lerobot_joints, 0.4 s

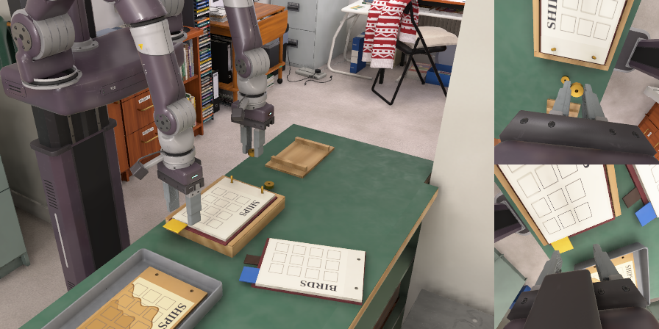R joints 0 36 38 91 1 14 -79, 421 -190 95, 1 0 -100, 98 -21 1, 61. L joints -16 32 38 90 0 19 106, 421 86 121, 1 0 -100, -100 -1 -1, 24. Torso joints 859. Base. Camera 1049 -892 747, -48 72 -50, 84 55 -1
{"right_j1.pos": 0.2, "right_j2.pos": 35.6, "right_j3.pos": 38.1, "right_j4.pos": 91.4, "right_j5.pos": 0.5, "right_j6.pos": 14.2, "right_j7.pos": -78.6, "right_grip.pos": 65, "left_j1.pos": -15.9, "left_j2.pos": 32.2, "left_j3.pos": 38.0, "left_j4.pos": 89.9, "left_j5.pos": 0.2, "left_j6.pos": 19.2, "left_j7.pos": 106.0, "left_grip.pos": 26, "t1.pos": 858.8, "forward.pos": 0.0, "left.pos": 0.0, "turn_left.pos": 0.0}

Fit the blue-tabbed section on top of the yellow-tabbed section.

{"right_j1.pos": 0.8, "right_j2.pos": 42.4, "right_j3.pos": 33.3, "right_j4.pos": 82.3, "right_j5.pos": 0.4, "right_j6.pos": 21.5, "right_j7.pos": -62.3, "right_grip.pos": 71, "left_j1.pos": -15.9, "left_j2.pos": 32.1, "left_j3.pos": 38.0, "left_j4.pos": 89.9, "left_j5.pos": 0.2, "left_j6.pos": 19.2, "left_j7.pos": 106.0, "left_grip.pos": 0, "t1.pos": 858.9, "forward.pos": 0.1, "left.pos": -0.1, "turn_left.pos": 0.0}
